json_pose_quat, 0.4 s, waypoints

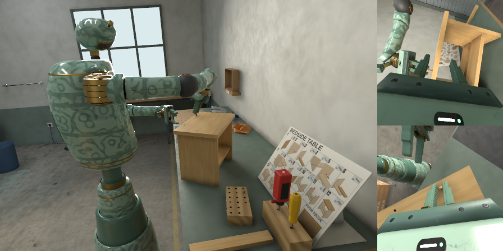R 500 28 1130, -21 37 -90, 86 50 0, 15. L 397 87 1090, 18 -98 0, 0 0 -100, 50. Base. Camera 73 -1051 1443, 31 89 -32, 93 -35 -7
{"right": {"position": [0.500, 0.028, 1.130], "rotation": [0.189, -0.486, -0.846, -0.109], "gripper": 0.015}, "left": {"position": [0.397, 0.087, 1.090], "rotation": [0.064, -0.064, 0.704, -0.705], "gripper": 0.050}, "base": [0.000, 0.000, 0.000]}

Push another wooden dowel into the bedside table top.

{"right": {"position": [0.500, 0.028, 1.147], "rotation": [0.187, -0.488, -0.846, -0.105]}, "left": {"position": [0.396, 0.087, 1.091], "rotation": [0.063, -0.063, 0.704, -0.704]}, "base": [0.000, 0.000, 0.001]}
